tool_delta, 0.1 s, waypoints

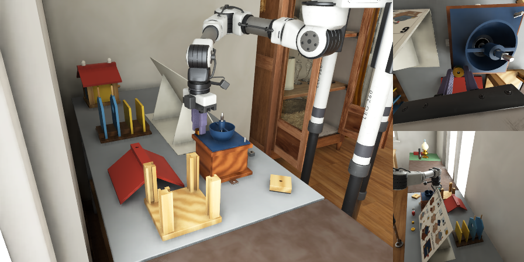R 8 396 872, 0 100 0, 59 0 -81, 25. Base. Camera 1288, 0 42 91, 100 0 0

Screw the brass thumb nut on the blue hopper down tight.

R500500500500500500476 B499500500
